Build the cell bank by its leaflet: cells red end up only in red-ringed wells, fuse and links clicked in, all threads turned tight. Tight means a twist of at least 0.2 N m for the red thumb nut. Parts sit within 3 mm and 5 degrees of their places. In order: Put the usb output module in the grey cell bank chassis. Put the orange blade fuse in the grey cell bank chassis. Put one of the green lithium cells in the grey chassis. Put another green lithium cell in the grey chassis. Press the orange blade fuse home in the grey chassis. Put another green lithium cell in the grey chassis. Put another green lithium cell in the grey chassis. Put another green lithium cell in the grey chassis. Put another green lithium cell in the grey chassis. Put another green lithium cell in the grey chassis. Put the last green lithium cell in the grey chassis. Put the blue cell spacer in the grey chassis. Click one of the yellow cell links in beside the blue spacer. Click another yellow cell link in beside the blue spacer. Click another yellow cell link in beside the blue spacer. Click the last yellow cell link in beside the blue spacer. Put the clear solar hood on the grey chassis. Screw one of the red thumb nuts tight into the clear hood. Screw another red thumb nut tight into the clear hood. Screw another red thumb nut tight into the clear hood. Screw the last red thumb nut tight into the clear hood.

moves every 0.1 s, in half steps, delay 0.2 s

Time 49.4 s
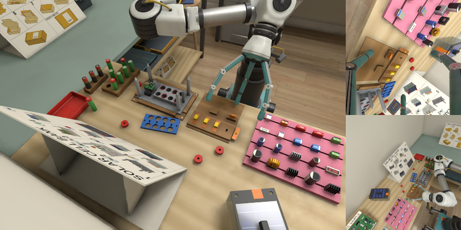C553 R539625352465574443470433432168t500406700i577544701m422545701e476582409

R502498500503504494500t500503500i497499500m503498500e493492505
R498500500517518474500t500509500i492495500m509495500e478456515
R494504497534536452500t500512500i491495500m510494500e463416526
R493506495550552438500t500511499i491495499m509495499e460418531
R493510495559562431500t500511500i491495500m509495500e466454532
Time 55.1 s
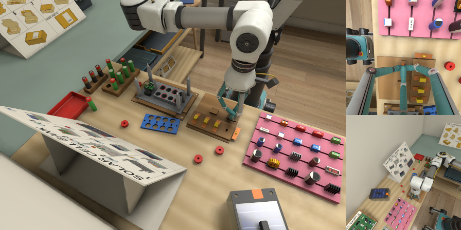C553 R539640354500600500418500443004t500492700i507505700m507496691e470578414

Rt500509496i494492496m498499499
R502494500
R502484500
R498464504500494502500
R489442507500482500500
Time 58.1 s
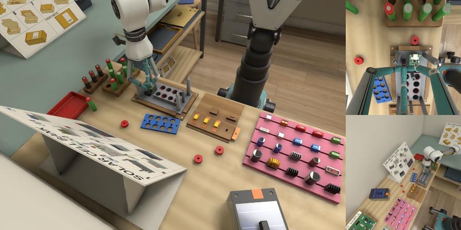C553 R468632383500600500585500553002t500493699i506506700m507498689e448571472

R504500502504498513500
R504502502506496517500
R504502500506496519500
R504502500
hold
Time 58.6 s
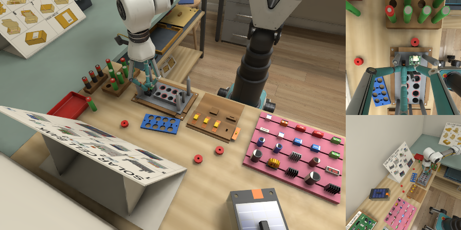C553 R468633383494600502584504554002t500493699i506506700m507498689e448571470

R502500500
hold
hold
hold
R506498503499502508500
R508500503498504514500
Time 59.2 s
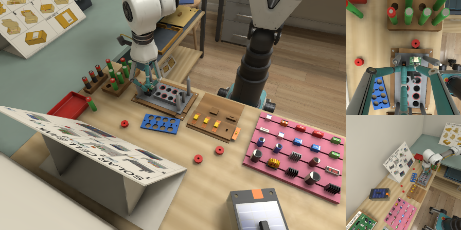C553 R468633383489599503583507555002t500493699i506506700m507498689e448572468

hold
R506500501
R504500500
R504502500
R504502500
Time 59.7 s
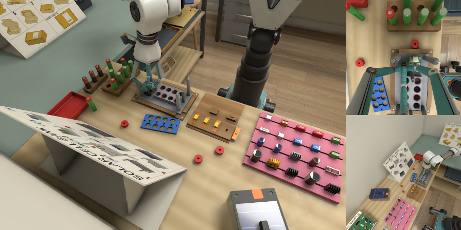C553 R468634384484599503584513553002t500493699i506506700m507498689e448572467

R504504500
R502504500
R502504500
R502504500
hold
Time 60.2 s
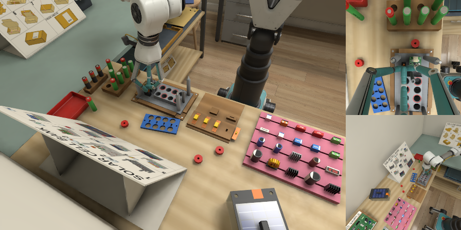C553 R468635383483599503584513553002t500493699i506506700m507498689e448573467

hold
R502498500t500500501m502496501
R502494500m502495501
R502490500m502494501
R502488502t500505500i495495498m500497501
R502486502t500508498i497496498m499501500
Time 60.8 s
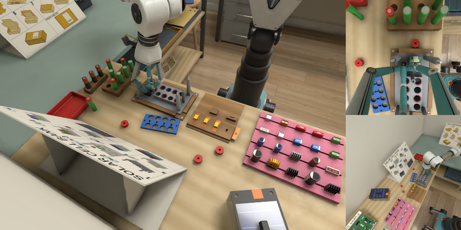C553 R468635383483599502584513553005t500491701i506504699m508495689e448573467

R502486502t500510496i497497499m498502500
R502488500
hold
hold
hold
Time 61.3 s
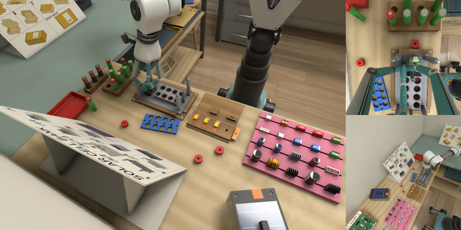C553 R468633384483599502584513553004t500493700i507505700m509496690e448572467

hold
R500498502495500493500
R498498502492500487500
R496498503488502480500
R496500503489502478500
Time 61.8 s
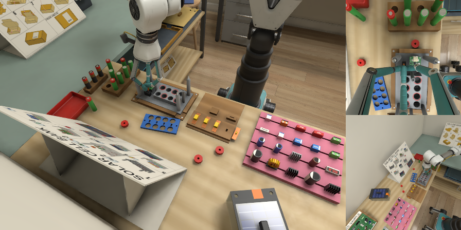C553 R468633383485599501584512553004t500493700i507505700m509496689e448572467

R498500504492500483500
R500500502
hold
hold
hold
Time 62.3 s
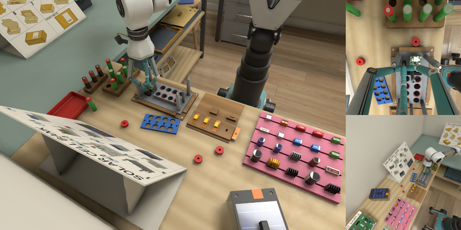C553 R468633383496600496585505552004t500493700i507505700m509496689e448572475

R500498502497504490500
R496500501496508481500e501494526
R496500501496508481500
R498500502
R502502500
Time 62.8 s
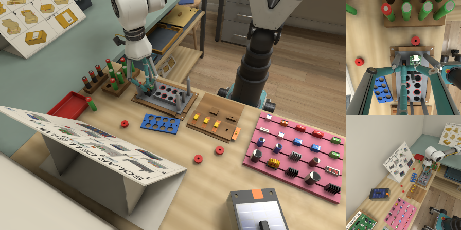C553 R468634383502600495586501550004t500493700i507505700m509496689e448572476

hold
R504502500
R504504500
R504506500
R504508500
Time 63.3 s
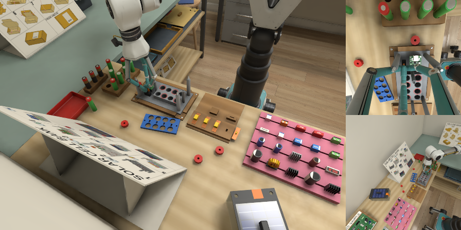C553 R468634383506600494587498549004t500493700i507506700m509496689e448571478

Rt500501500i497495499m497500502
Ri497496499m495500503
Ri498496499m494500503
Rt500503498i498497499m493501504
Rt500504497m492502504
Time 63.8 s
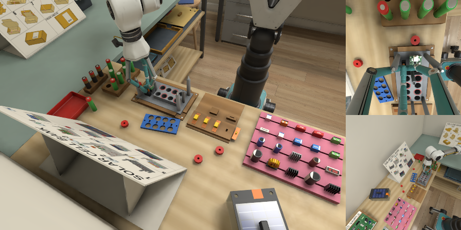C553 R468635383506600494587498549005t500492700i507505700m509495689e448571478

Rt500505497m491502504
hold
R504506499
R504508499
R504510499
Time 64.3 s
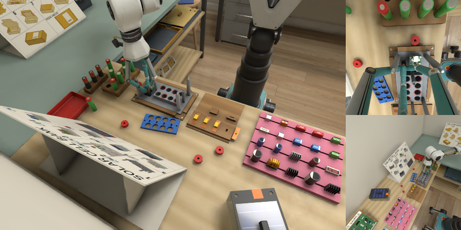C553 R468635383506600494587498549005t500492699i507505700m508495689e448571478

R506510499
R506510499
Rt500502501m498501502
R506512499t500503501i498497499
Rm499501502
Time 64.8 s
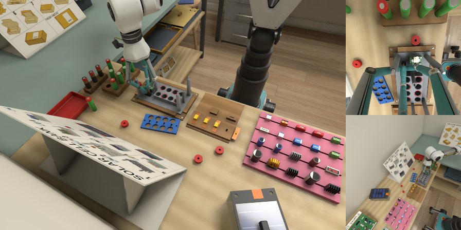C553 R468636383505600494587498549005t500493699i508505700m509495688e448572478

Rt500504500i498497500
R504508500t500504499i499498500m496503503
R504504500t500505498m495504504
R504502502
R504498502
R504498502
Rt500500499m495502504
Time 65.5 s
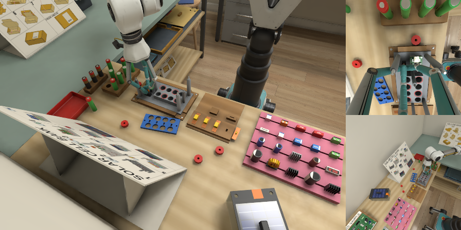C553 R468636383505600494587498549006t500494700i508506700m511494687e448572478

Rt500499499m493501504
Rt500499499m491502505
Rt500500499m490502505
Rt500502499m491503505
Ri499499500m493503504
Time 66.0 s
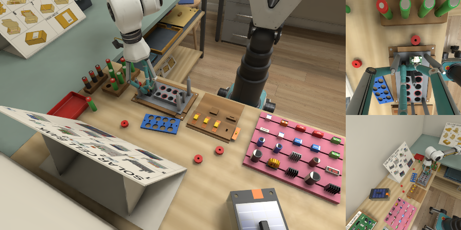C553 R468636383506600494587498549007t500492700i508505700m510494688e448572478

Rt500501500m498501501
Rt500499500i501500500m500501500
Rt500498500i502501500m499501500
Rt500497500m498501501
R502498500t500497500i503501500m496502501
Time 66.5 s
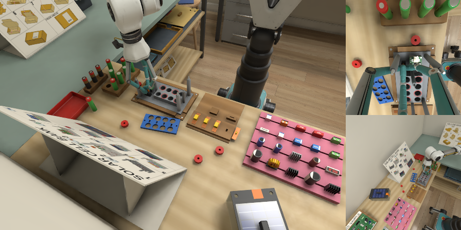C553 R468636383506600494587498549008t500491699i508505700m510493688e448572478

Rt500497500i503502500m495503502
Rm494503502
Rm494503502
Rm494503503
Rm495503503
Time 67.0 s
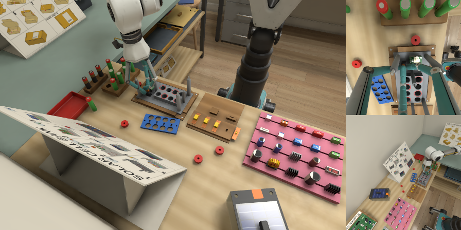C553 R468636383506600494587498549012t500487699i512508701m508495687e448572478

R504496500m495503503
R504492500
R502488500502498500500m495503504
R502486502502496500500m496503503
R500486502502496500500
R500486504502496500500m500501500
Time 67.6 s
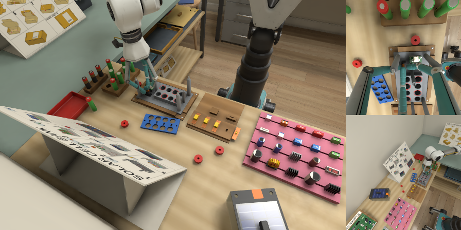C553 R468635383506600494587498549010t500487699i513508701m504497689e448572478

R500486504502496500500m497502503
R500486504504496500500i500499499m493504505
hold
hold
Rt500499500
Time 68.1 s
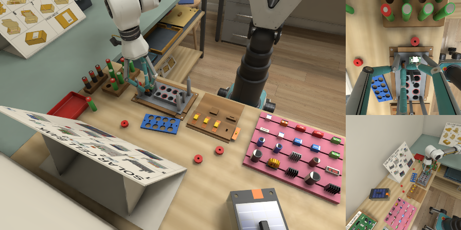C553 R467633384506600496586497552007t500487699i512508700m499500693e448571477

hold
hold
hold
hold
Rt500505500i495498500m497502504
hold
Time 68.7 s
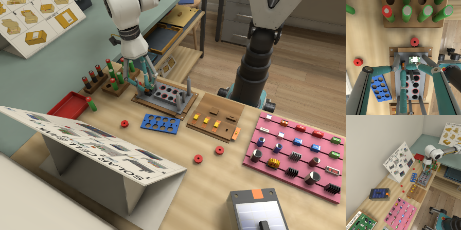C553 R467632384506600497585497552010t500486699i512507700m495502695e448571476

Rt500505500i496497500
Rt500505500i496497500m503499501
Rt500505500i496497500m504498500
Rt500506500i495498500m504498500
Rt500502499i498499499m502499499
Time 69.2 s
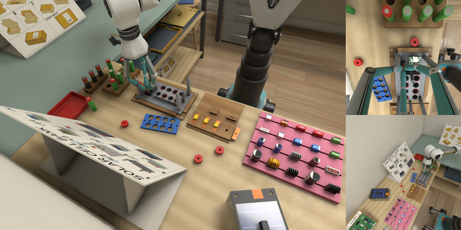C553 R467632384506600497585497552006t500490700i508504700m492504699e448571476

Rt500507497i491495496m509495496
hold
R502502500t500507497i490494496m509495496
R502506500
R502510500
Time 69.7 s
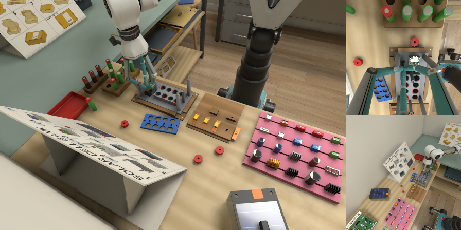C553 R467632384506600497585497552000t500494699i505503700m495503699e448571476

R502514502
R502516502
R502516502
hold
R500514502
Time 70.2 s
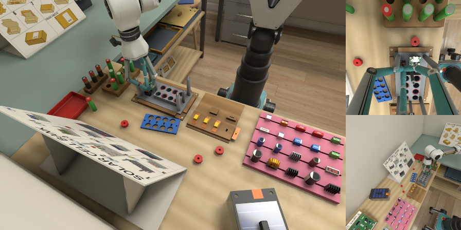C553 R467633384506600497585497552000t500495698i504503699m494503699e448571476

hold
hold
R500508504t500503499i496497498m505497498
R500502504t500499500i500499500m501500500
R500496504i501500500m499500500
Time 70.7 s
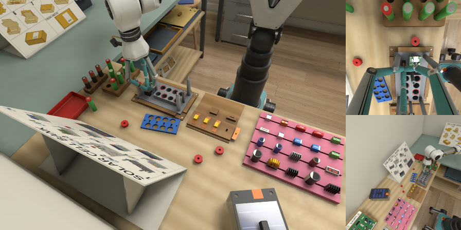C553 R467634384506600496585497552000t500496698i504504699m494504699e448571476

R500488502500500500500t500498500i502500500m499500500
R500464502t500497500i502501500m498501500
R498436500t500497500i502501500m498501500
R488406497500504500500t500490501i508504500m493504500e497468490
R471392492502512500500t500484501i511505500m491505500
